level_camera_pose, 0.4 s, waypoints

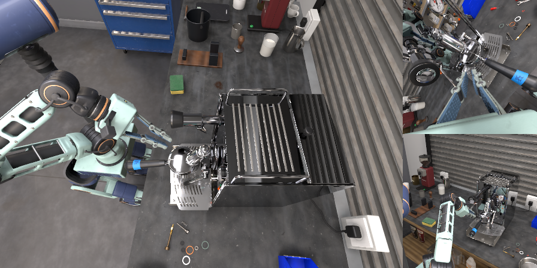R -102 547 250, 71 70 -11, -56 45 -70, 13. Camera 779, 3 89 45, 100 -3 0
R475637312571570489444545430013

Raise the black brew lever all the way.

R474634297570570515451562439000
